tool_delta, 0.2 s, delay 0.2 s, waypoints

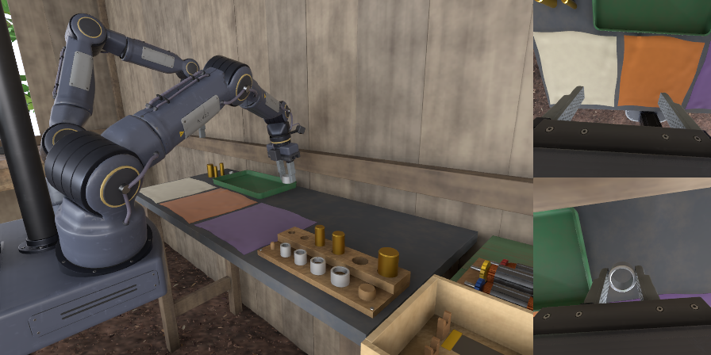R 56 280 1026, 14 98 10, 62 0 -79, 37. L -272 125 1151, 0 100 0, 62 0 -79, 110. Base. Camera 359, -2 26 97, 100 6 0

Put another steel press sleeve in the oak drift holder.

R477552472501500501495 L500500500500500500500
